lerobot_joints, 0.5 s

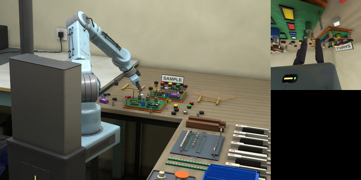R joints -46 56 -47 99 18 25 36, 645 78 80, 37 -37 -85, 70 72 0, 25. Torso joints 576. Base. Camera -1338 -1069 775, 82 48 -30, 52 -86 4
{"j1.pos": -45.9, "j2.pos": 55.6, "j3.pos": -46.7, "j4.pos": 99.3, "j5.pos": 17.9, "j6.pos": 25.3, "j7.pos": 36.2, "grip.pos": 35, "t1.pos": 576.3, "forward.pos": 0.0, "left.pos": 0.0, "turn_left.pos": 0.0}

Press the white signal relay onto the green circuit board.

{"j1.pos": -26.0, "j2.pos": 57.7, "j3.pos": -29.2, "j4.pos": 73.5, "j5.pos": 10.4, "j6.pos": 57.0, "j7.pos": 7.7, "grip.pos": 35, "t1.pos": 576.4, "forward.pos": 0.0, "left.pos": 0.1, "turn_left.pos": 0.0}
